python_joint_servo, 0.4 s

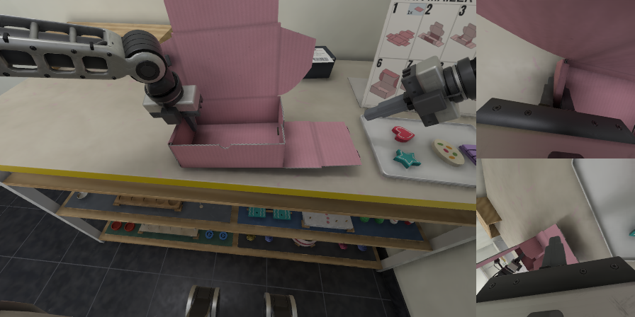R joints 66 68 -59 98 -73 66 -131, 497 -259 98, 30 59 -75, -31 -68 -66, 0. L joints 105 44 -114 106 83 -61 65, 495 166 32, 31 -10 -95, 0 -99 11, 9. Torso joints 347. Base. Head 5 50. Camera 117 7 365, 64 6 -77, 9 -100 0
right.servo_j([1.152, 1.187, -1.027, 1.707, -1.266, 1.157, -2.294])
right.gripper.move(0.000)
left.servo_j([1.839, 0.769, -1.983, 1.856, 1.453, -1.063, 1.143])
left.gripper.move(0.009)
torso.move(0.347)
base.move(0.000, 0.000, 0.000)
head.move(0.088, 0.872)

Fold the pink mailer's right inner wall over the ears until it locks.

right.servo_j([1.010, 1.173, -0.977, 1.582, -1.089, 1.120, -2.786])
left.servo_j([1.807, 0.834, -1.957, 1.856, 1.489, -0.991, 1.091])
left.gripper.move(0.000)
head.move(0.090, 0.870)
